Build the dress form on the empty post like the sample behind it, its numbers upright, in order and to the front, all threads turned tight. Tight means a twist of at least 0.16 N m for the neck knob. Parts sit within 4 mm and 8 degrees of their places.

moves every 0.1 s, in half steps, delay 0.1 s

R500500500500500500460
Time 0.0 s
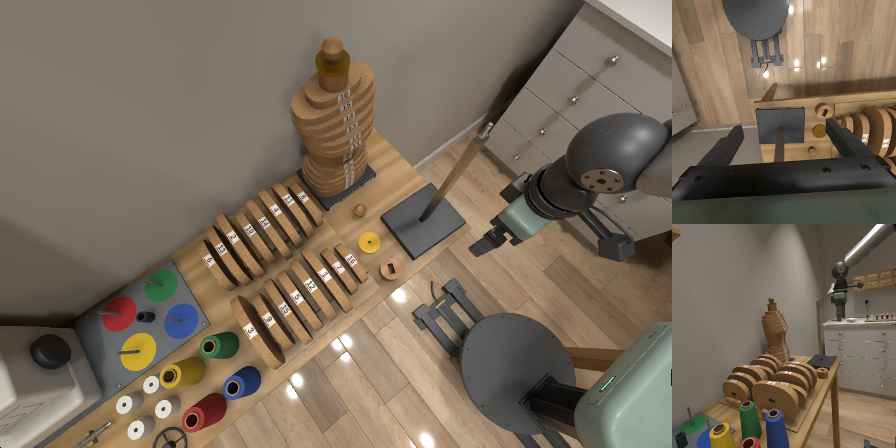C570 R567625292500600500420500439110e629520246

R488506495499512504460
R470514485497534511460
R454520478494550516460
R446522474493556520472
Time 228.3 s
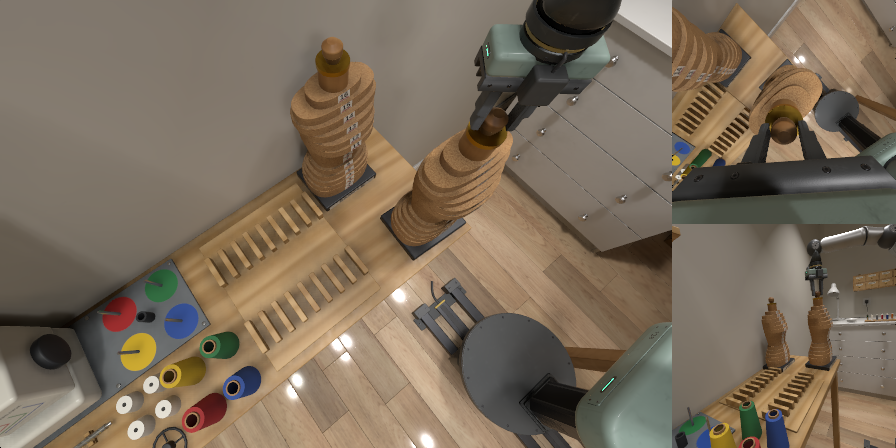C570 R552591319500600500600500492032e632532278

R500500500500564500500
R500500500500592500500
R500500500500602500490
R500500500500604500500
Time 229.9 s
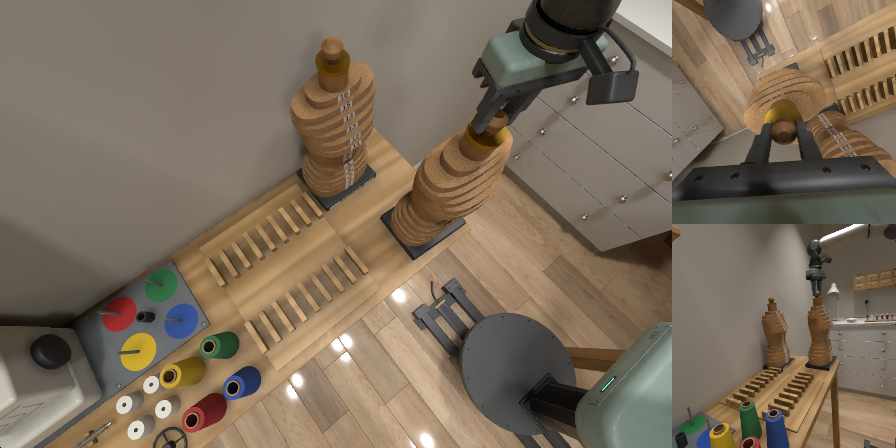C570 R552591320500600500400500492032e624528264

R499500496500604500500
R499500496500604498500
R499500496500604500500
R499500496500604500500
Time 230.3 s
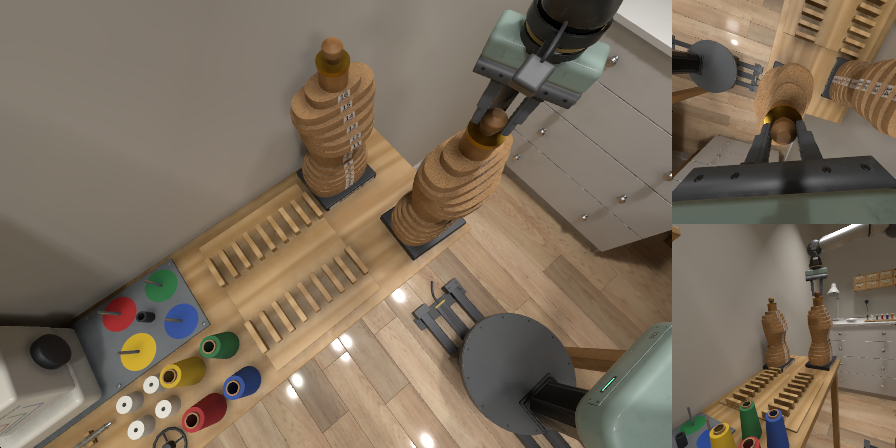C570 R552591320500600500425500566032e621527261

R497500497500604500500e492502494
R500500500500604498500
R504498501498600499500
R501498498500592500500
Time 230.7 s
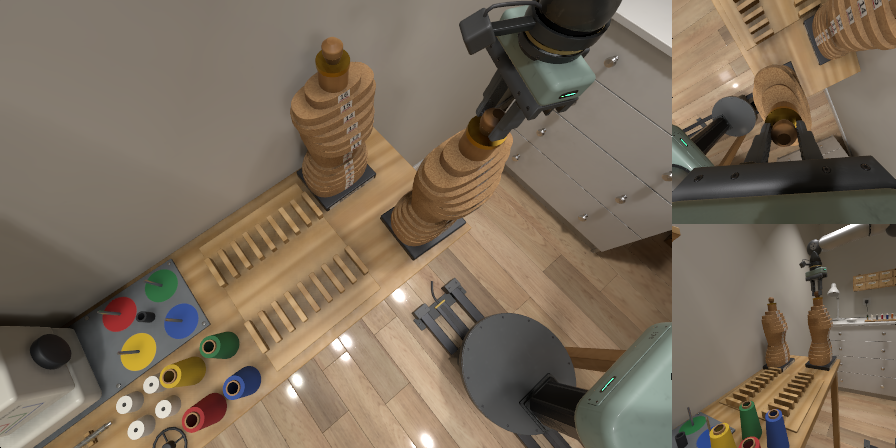C570 R552591320500600500502500600033e619528259

R500498498502580500500
R500498498500566500500
R500500498500540500500
hold
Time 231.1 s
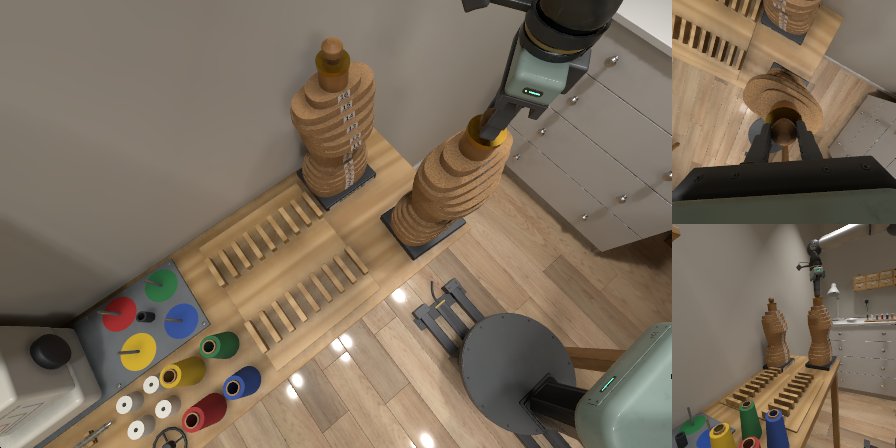C570 R552591320500600500545500589032e618528257

hold
R501500498500502500518
hold
hold
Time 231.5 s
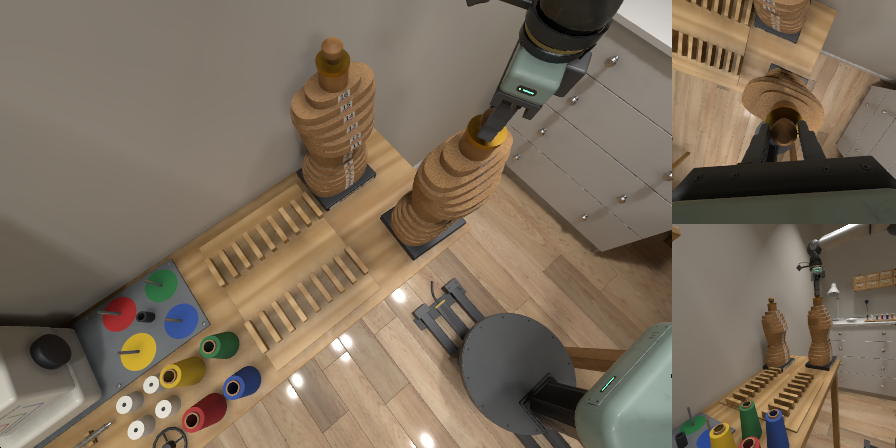C570 R552591319500600501547500588050e618527257

hold
hold
hold
R500464500
R505432495
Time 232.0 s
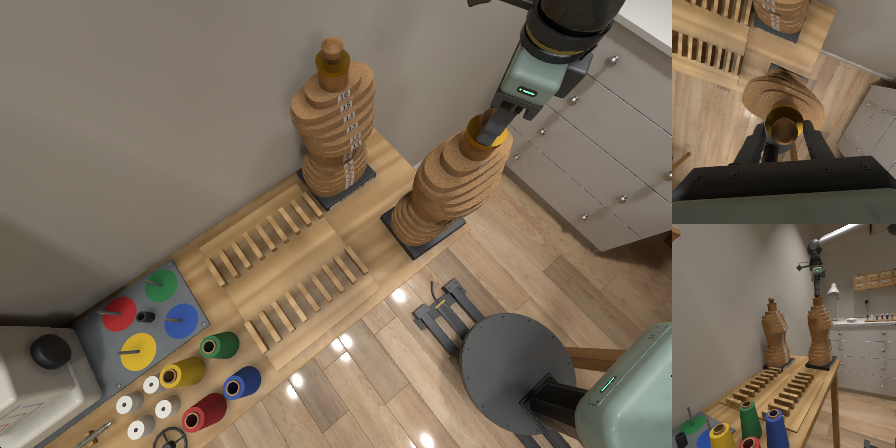C570 R552588319500600501547500588050e618527257

R522428472
R539442447
R553458429
R558474424
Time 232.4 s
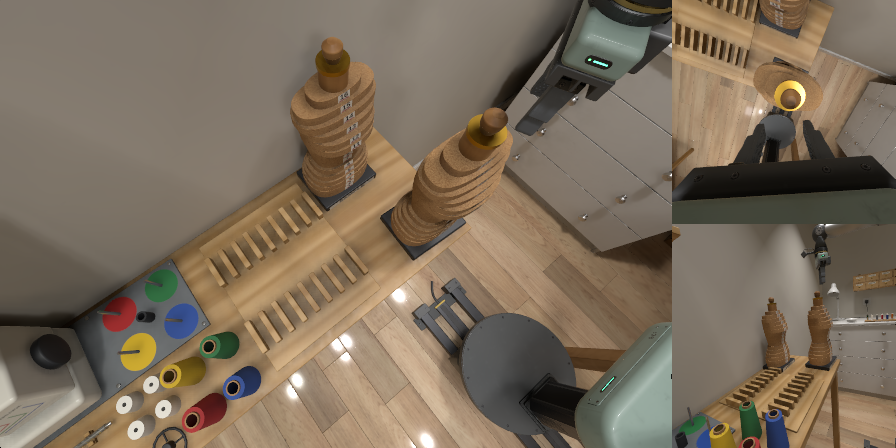C570 R560575309499600501547500588050e628521249

R551484432
R539488447
R522494472
hold
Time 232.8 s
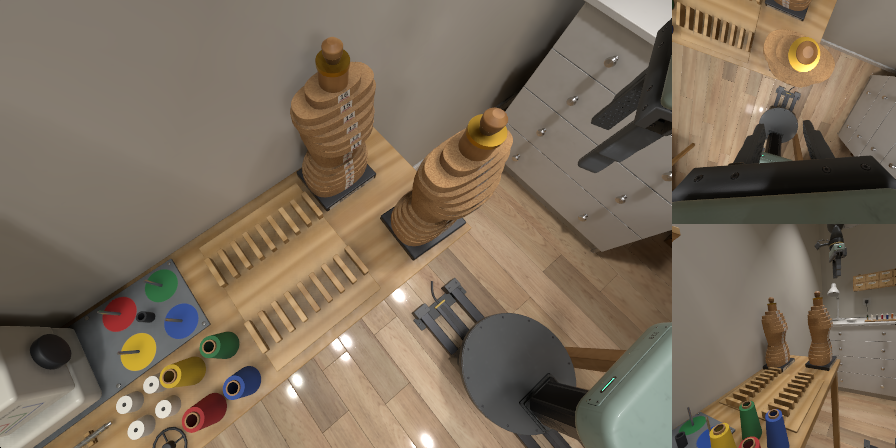C570 R569572297499600501547499588050e639516240

hold
hold
hold
hold
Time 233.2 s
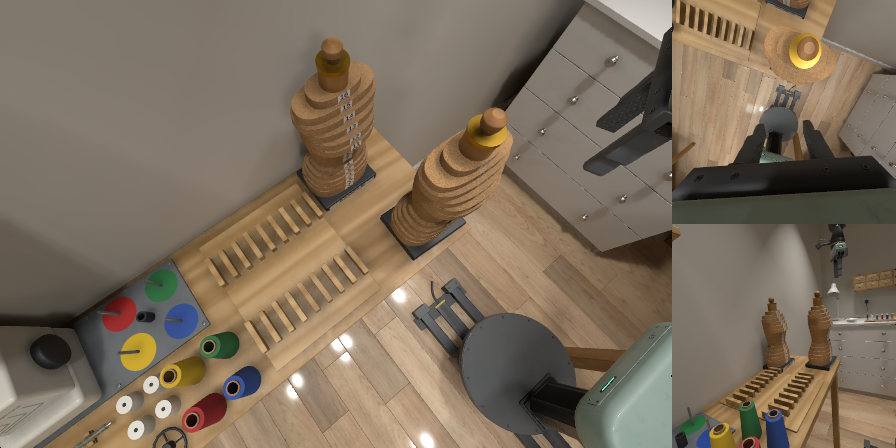C570 R569572298500600501547500588050e639516240

hold
hold
hold
hold
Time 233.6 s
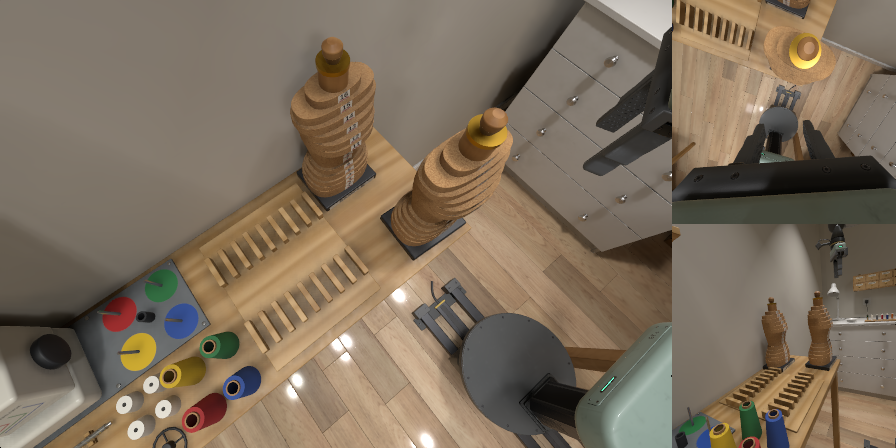C570 R569572298500600501547500588050e639516240

hold
hold
hold
hold
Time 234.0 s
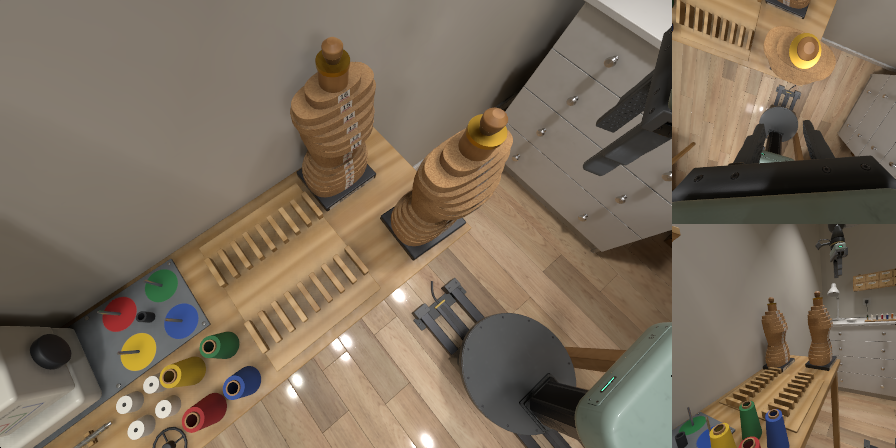C570 R569572298500600501547500588050e639516240

done
